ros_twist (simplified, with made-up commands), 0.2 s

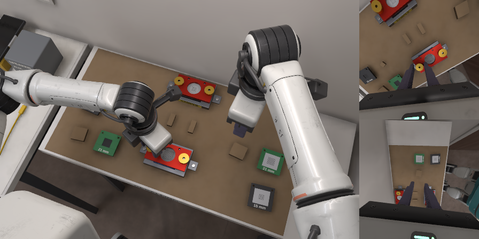R 530 -60 197, 0 0 -100, -100 -6 0, 35. L 422 120 46, 0 0 -100, -25 -97 0, 33. Camera 252 -98 844, 31 22 -92, 51 -86 -4

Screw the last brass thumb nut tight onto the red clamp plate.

right_twist: {linear: {x: 0.000, y: 0.000, z: 0.000}, angular: {x: 0.00, y: 0.00, z: 0.00}}
right_gripper: {position: 0.035}
left_twist: {linear: {x: 0.000, y: 0.000, z: 0.000}, angular: {x: 0.00, y: 0.00, z: 2.12}}
left_gripper: {position: 0.033}
